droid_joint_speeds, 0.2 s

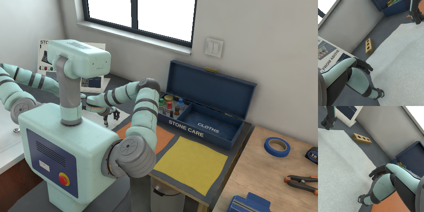R joints 117 3 -97 93 -143 93 -86, 390 170 30, 3 0 -100, 100 2 3, 54, tips 13 6 104, 18 73 105, 3 73 105. L joints -44 108 30 132 56 -45 84, 392 372 31, 3 -1 -100, -100 -1 -3, 55, tips 12 -6 105, 18 -73 105, 4 -73 105. Torso joints 225. Base. Camera -350 -564 849, 70 43 -57, 54 -84 3

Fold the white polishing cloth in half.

[-0.11, -0.09, -0.06, -0.06, -0.11, 0.04, 0.02, 0.32, 0.000, 0.000, 0.000, 0.000, 0.000, 0.000, 0.000, 0.000, 0.000, -0.09, 0.18, -0.17, -0.02, -0.47, 0.17, 0.40, 0.32, 0.000, 0.000, 0.000, 0.000, 0.000, 0.000, 0.000, 0.000, 0.000, 0.007, 0.000, 0.000, 0.00]
